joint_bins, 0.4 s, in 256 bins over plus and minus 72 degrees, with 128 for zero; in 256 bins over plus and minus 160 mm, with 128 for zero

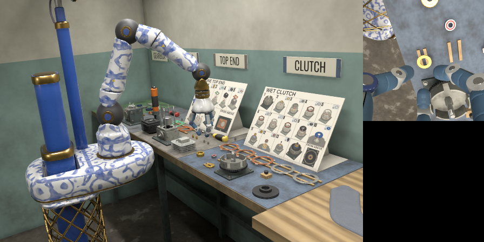R joints 23 13 1 117 -1 51 13, 411 -148 144, -1 0 -100, 82 -58 0, 29, tips 0 -22 146, 19 12 147, -19 11 147. Torso joints 514. Base. Camera -182 -1390 580, 36 90 -27, 92 -39 -8

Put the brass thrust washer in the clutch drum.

131 133 127 128 128 123 123 53 128 128 128 128 128 128 128 128 128 128 128 128 128
